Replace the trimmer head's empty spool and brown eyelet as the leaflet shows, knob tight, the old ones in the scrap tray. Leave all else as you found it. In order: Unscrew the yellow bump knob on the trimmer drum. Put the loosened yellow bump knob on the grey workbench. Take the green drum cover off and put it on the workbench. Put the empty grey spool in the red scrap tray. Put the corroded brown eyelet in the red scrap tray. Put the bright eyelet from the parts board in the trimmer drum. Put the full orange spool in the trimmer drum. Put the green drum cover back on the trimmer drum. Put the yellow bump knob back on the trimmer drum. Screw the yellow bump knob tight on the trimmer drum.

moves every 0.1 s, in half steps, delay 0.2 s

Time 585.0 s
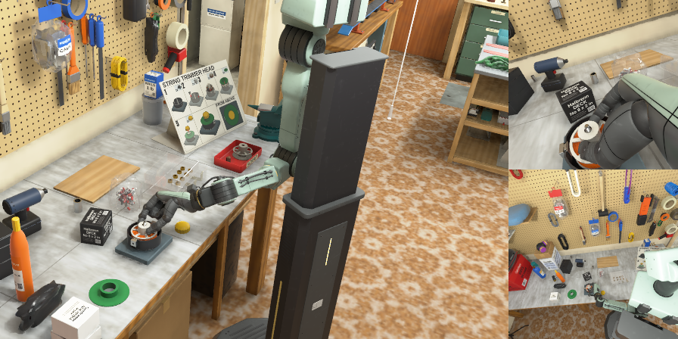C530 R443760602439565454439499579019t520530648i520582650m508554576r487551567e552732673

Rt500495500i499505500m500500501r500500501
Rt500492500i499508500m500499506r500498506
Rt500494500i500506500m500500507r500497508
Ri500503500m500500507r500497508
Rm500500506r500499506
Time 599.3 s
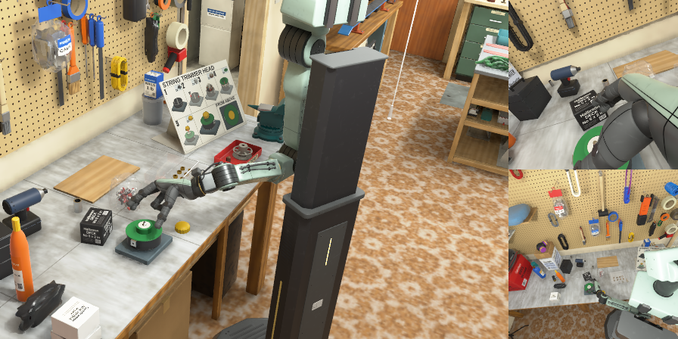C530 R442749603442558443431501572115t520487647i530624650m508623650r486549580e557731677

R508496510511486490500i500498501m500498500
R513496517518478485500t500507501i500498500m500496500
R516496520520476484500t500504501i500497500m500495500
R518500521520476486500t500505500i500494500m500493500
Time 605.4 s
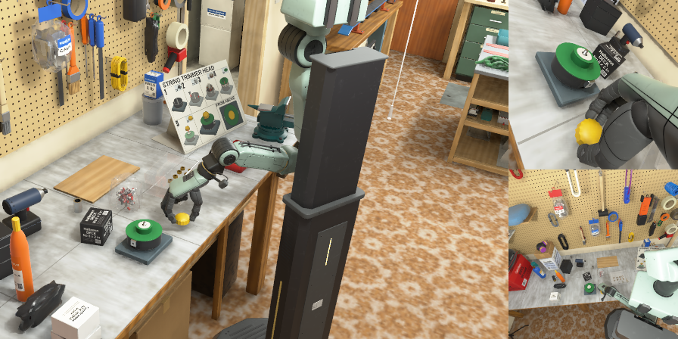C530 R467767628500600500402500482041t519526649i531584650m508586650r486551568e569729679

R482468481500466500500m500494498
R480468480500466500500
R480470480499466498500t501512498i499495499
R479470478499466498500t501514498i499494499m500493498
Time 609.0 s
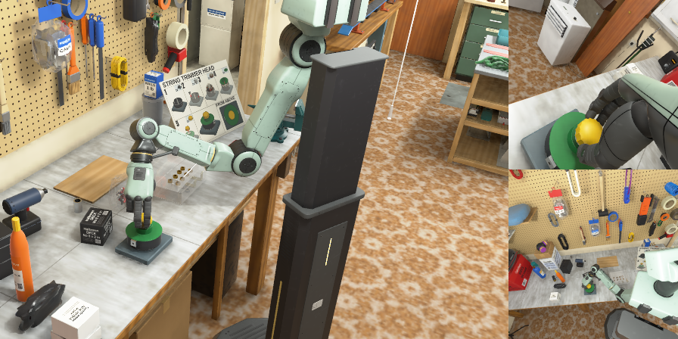C530 R441752602500600500503500400040t519526648i531584650m508586649r486551568e512725656

R498504501t501517497i499493499m500492498
R497502499t501518496
hold
Rt501517497
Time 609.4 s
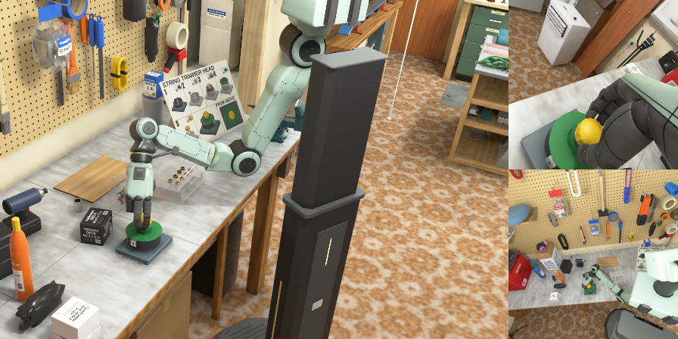C530 R441752602500600500503500400040t520526648i530584649m508586649r486551568e512725656

R501502497
R503504497
R504504499
R504504500t501515497m500493498
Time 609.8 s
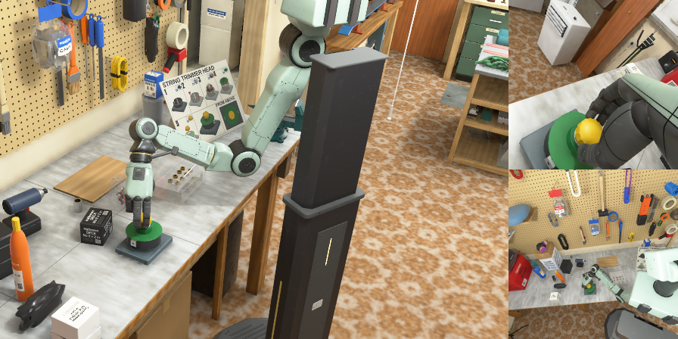C530 R441752601500600500503500400040t520526648i530584649m508586649r486551568e512725656

hold
R503504503t501514497i499494499
R504504505
R502504506
R500504504
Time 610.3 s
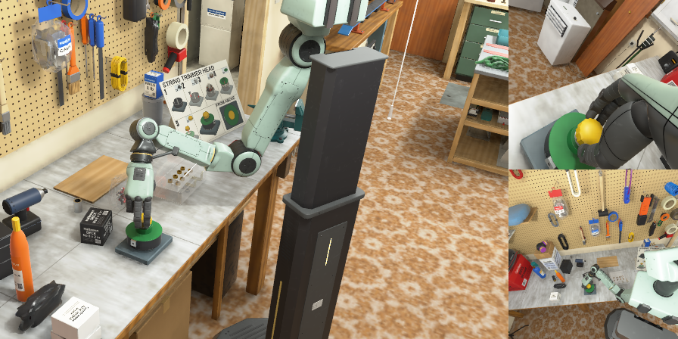C530 R441752601500600500503500400040t519526648i530585650m508586649r486551568e513725656

R496500501
hold
R494498502
R494498500
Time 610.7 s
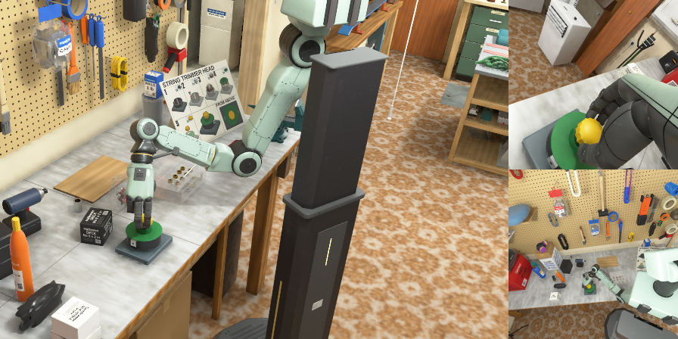C530 R442753602500600500503500400040t520527648i530585650m508586649r486551568e513725656

R495500498t500514497i499492498
R497500499
R500498500
R500500500
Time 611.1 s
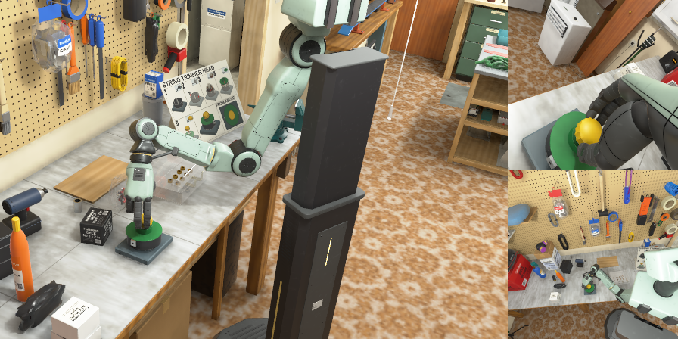C530 R441753602500600500503500400040t520526648i530585649m508586649r486551568e512725656

R498502501t499516497i499492499m500491498
R498502501
hold
Rt499515497
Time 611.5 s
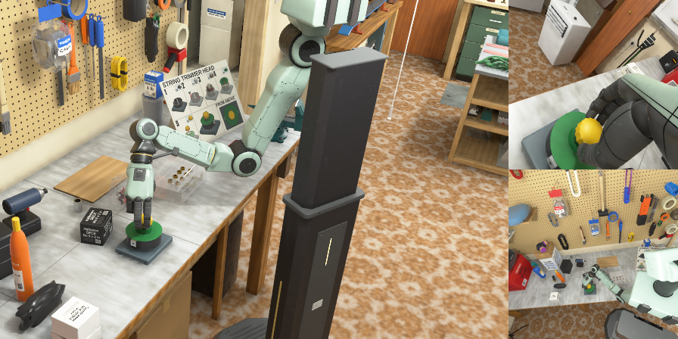C530 R441753602500600500503500400040t520527648i530585649m508586650r486551568e512725656

Rt499514497m501492497
Rt499512498i500493499m501493498
R498504501
R498508501500506500500t499511498i499494499
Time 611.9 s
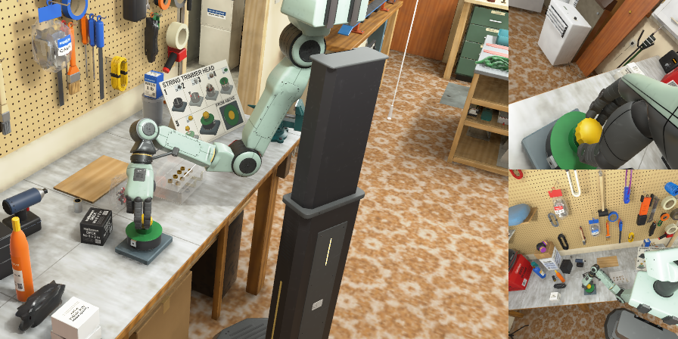C530 R441753602500600500503500400040t520527648i530585650m508586650r486551568e512725656

R498508501500532500500t499509498i499495498m499494498
R496504501500562500500t500508499i499496499m499495499
R496504501500576500500t500508499m500496499
R498502501501578502500t500510498i499495499m500495498
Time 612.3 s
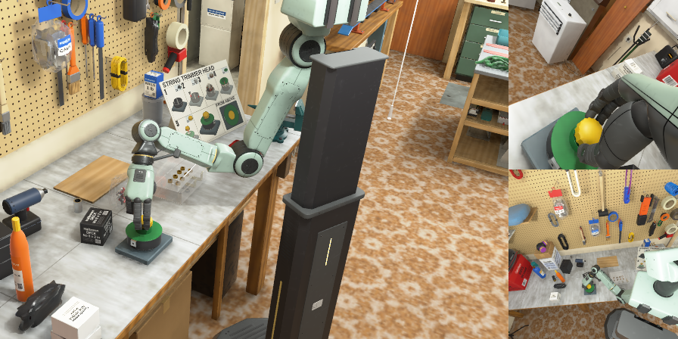C530 R442754601500600500492500400040t519526648i531584650m509586649r486551568e515726657

R498502501501576502500t500511498
R498502501501572502500
R498502501501570502500t500512498i499494499m500494499
R498502501500568500500t500513498
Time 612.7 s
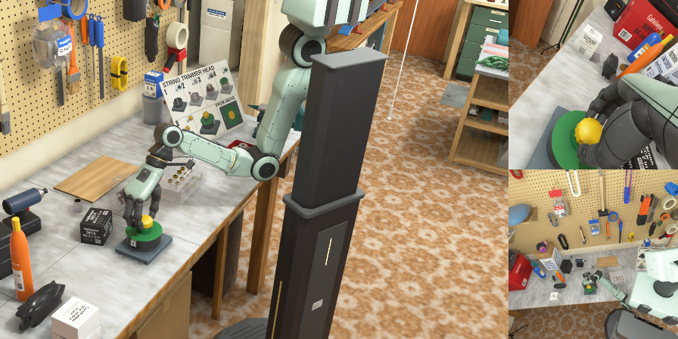C530 R441754601501600500439500421040t520526648i531585649m508586649r486551568e529730659

R496502501500568500500
R499502503501568502500
R499502503501568502500t500511498m500495499
R498502501502570499500t500510498i498495499
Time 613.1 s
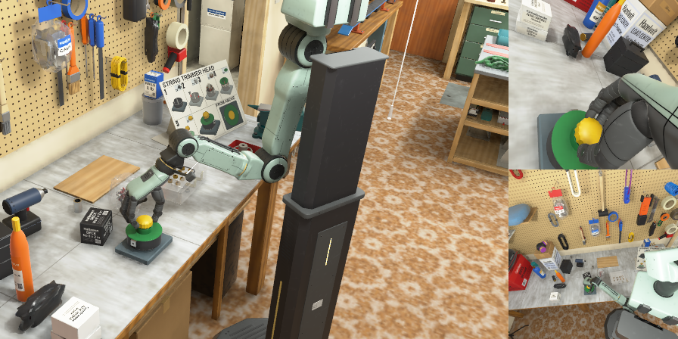C530 R441754601501600499407501462040t520526648i531584649m508585649r486551568e534731659

R499502503502572499500t500509498m500496499
R499502503502574499500i499496499
R499502503502576499500
R499502503502578499500t500511498i499495499
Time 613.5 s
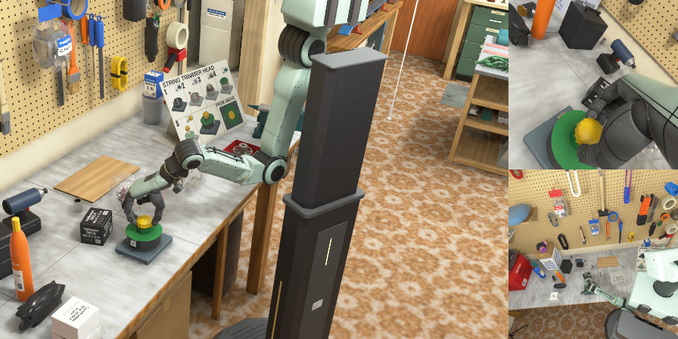C530 R441754601500600499401500515040t520526648i531584650m509585650r486551568e532730653

R501502502502570499500t500513498m500495499
R500500500502540499500t500514498i499494499
R498500501499512498500
hold
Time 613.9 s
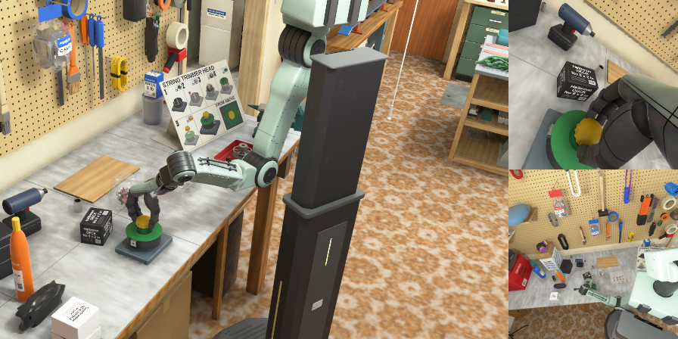C530 R441754601499600500425500566040t520525648i531584649m509585649r486551568e524726642

hold
R501502502502498499500t501509499i499497500m500497499
Rt500502500i500499500m500499500
R501500502500496500500t499500500i500500499m500501500
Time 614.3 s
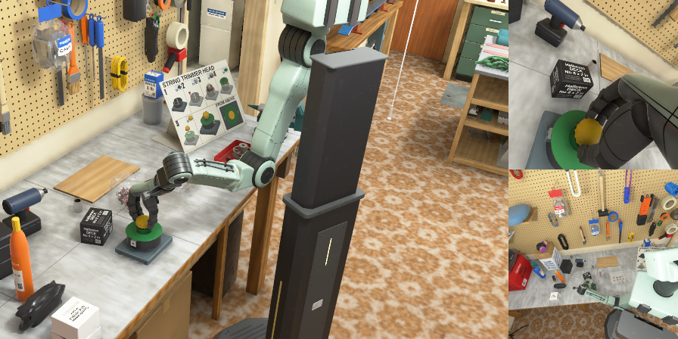C530 R441754601500600500429500570040t519525648i531584649m509585650r486551568e523725641

R501500502500490500500t500499500i500501500
R500500500500464500500m500501500
R500500500500434500500t500499500i500501500m500502500
R501498502498422501500t499497500i500503500m500504500
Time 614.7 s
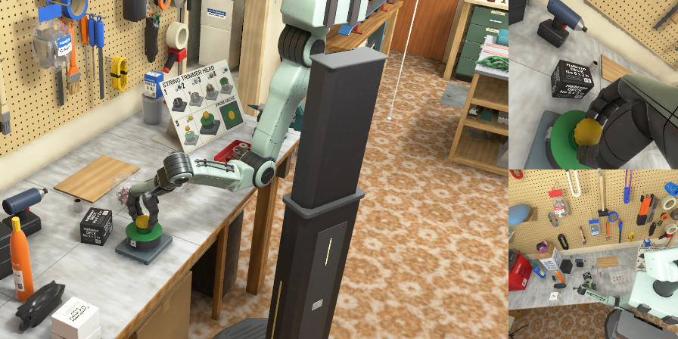C530 R441754602500600500427500568043t519523649i531585649m509586650r486551568e523726642

R501498502498422501500t499496500i500504500m500504500
R500500500498424501500
R500500500498426501500t500499500i500502500m500502500r500499503
R499498498498430501500t500501500i500502500r500498507
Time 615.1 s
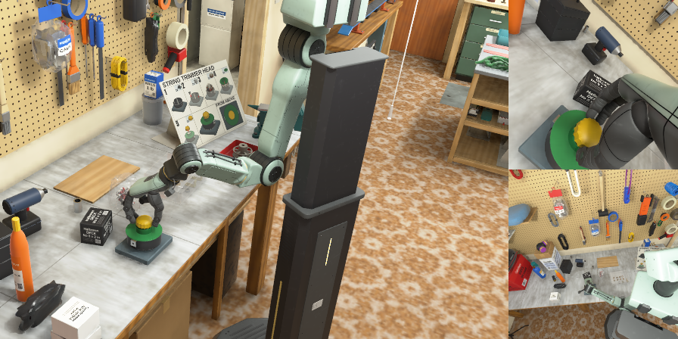C530 R441754602500600501402500521049t519521649i531588650m509590650r486551568e531729652

R500500500498432501500t501501500r500497508
R500498500498432501500r500499507
R500500500498432501500r500499505
R500500500497430499500r500500503
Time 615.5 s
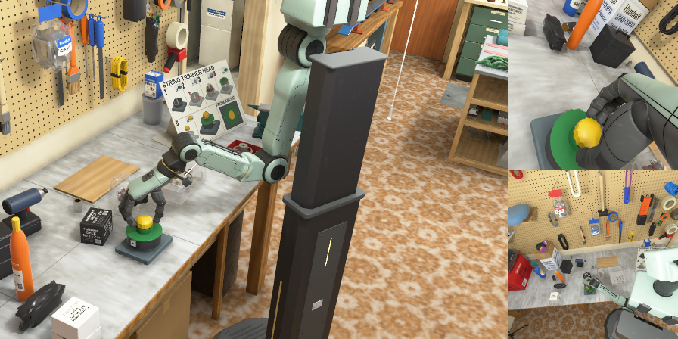C530 R441754602500600501406501467052t519520649i531591650m509592650r486549574e534731658

R500500500497430499500r500500502
R498498501498428501500
R498498501500426500500
R500498500499424498500
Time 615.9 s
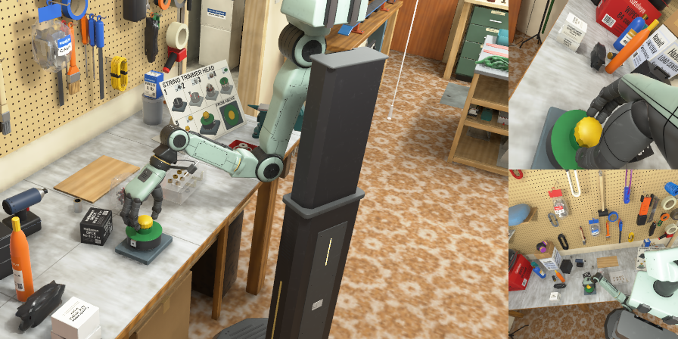C530 R441754602500600500435500424052t519520649i531591650m509592650r486548579e530730659

R499498498499422498500
R497498499499422498500
R498498501499422498500
R500498500499426498500t500502500i500499500m500498500
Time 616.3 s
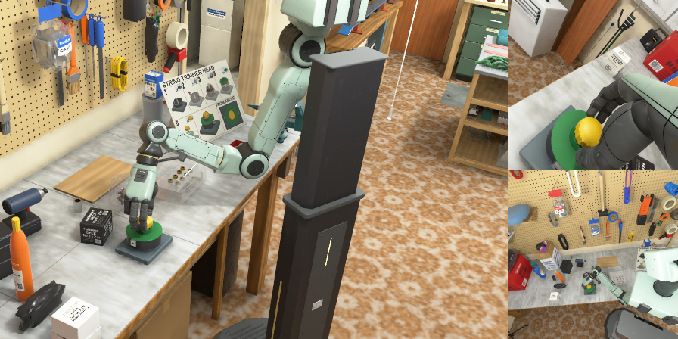C530 R441754602499600500488500401052t520520649i531591650m509592650r486548580e517727657

R500498500499452498500t500505500i500495500m500495500
R500498500501480497500t500505500
Rt500505500i500496500m500495500
R503498501500504500500t500501500i500499500m499500500
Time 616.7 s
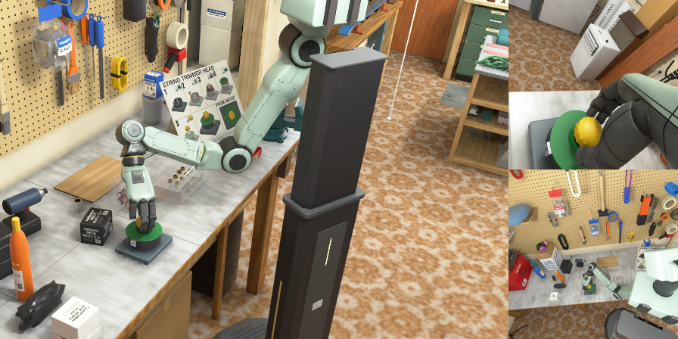C530 R441754602500600500537500407048t520522649i531590650m509589650r486548580e504721653

R500500500500532500500t501508499i499497500m500497499r500500498
R500500500500564500500t501515497i499494499m500494498r500500496
R501500502500578500500t501517496i499492498m500492497
R500500500501580502500t501517496i499490498m499491498r500500496
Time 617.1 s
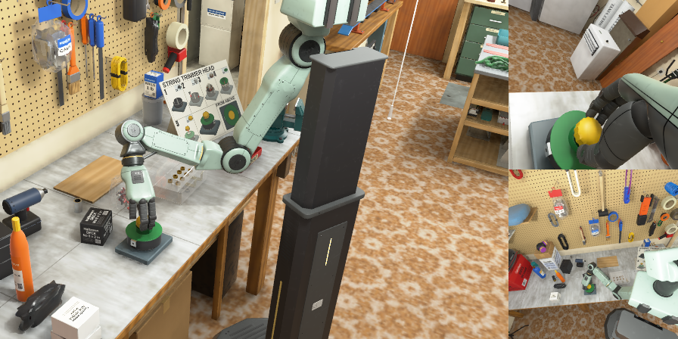C530 R441754601501600500529500404042t520525649i531587650m508587650r486549579e505722654

R502498499501580502500t501514497i499491498r500500497
R500498500499580503500i499492499m500492499r500500497
R500498500501576502500t501513497m500493498r500501497
R500498500501572502500t501512498i499494499m500495499r500501497
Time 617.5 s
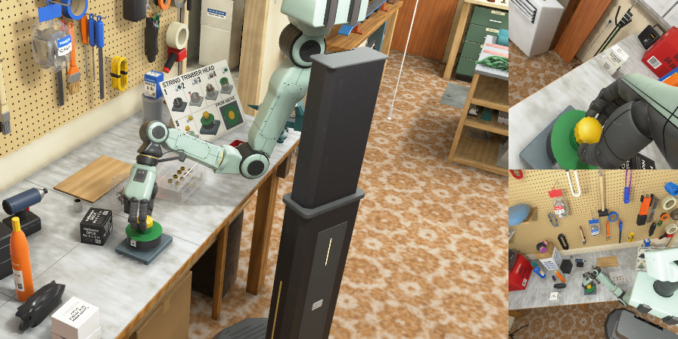C530 R441754602501600500470501405040t520527648i531586650m508585649r486549574e521728658

R500500500501570502500t500510498i499495499r500501497
R500498500501568502500t500510498m500496499r500501497
R500498500500566500500t500509499
R500500500500566500500t500508499i500496499m500497499r500501498
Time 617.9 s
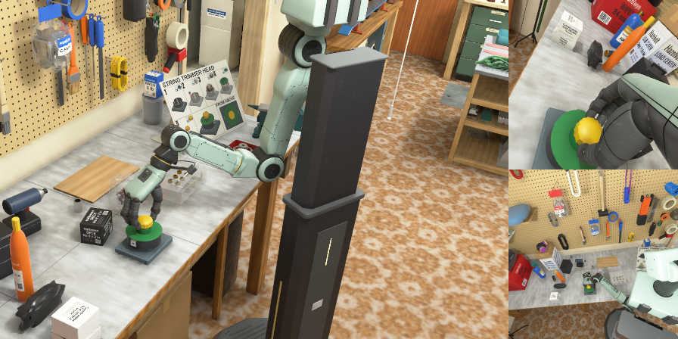C530 R441754602500600500423500436040t520526649i531586650m508585650r486550570e532731659

R500500500500566500500r500501499
R500500500502568499500
R500500500502572499500t500508499
R498500501502574499500
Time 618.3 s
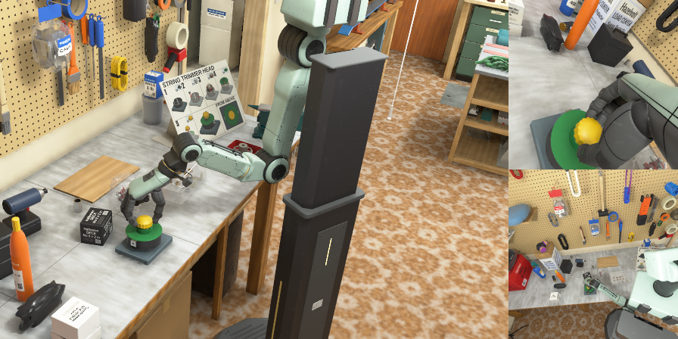C530 R441754602500600499402500482041t519526649i531586650m508585650r486551568e535731658

R498500501502576499500
R500500500502580499500
R498500501502578499500
R498500501502552499500
